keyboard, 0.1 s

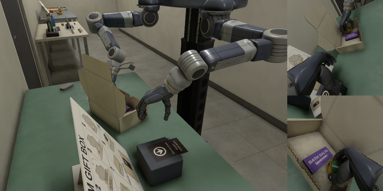R -176 509 872, 0 100 0, -46 0 -89, 48, tips 15 13 124, 21 74 125, 4 78 125, -13 72 122, -27 72 109. L 34 416 617, 0 100 0, 95 0 -30, 62, tips 15 -8 124, 21 -85 125, 4 -85 125, -12 -86 122, -28 -88 109. Base. Camera 1328, -1 48 88, 100 2 0

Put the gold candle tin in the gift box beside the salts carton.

R> f5 x15
